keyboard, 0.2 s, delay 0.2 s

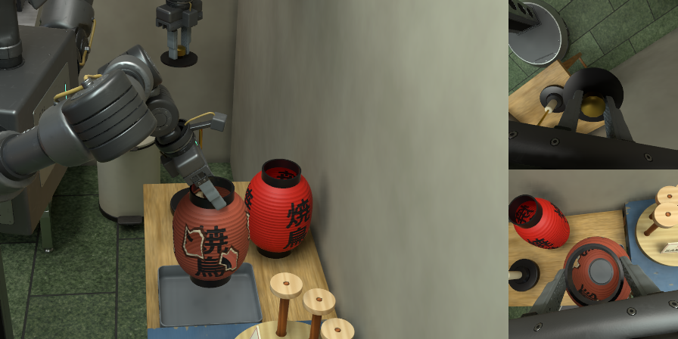R -27 848 1219, 49 86 14, 27 0 -96, 76. L -132 829 1767, 0 100 0, 64 0 77, 31. Camera 1137, 3 55 84, 100 -6 0

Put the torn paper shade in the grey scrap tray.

R> f21 x2 L> x30
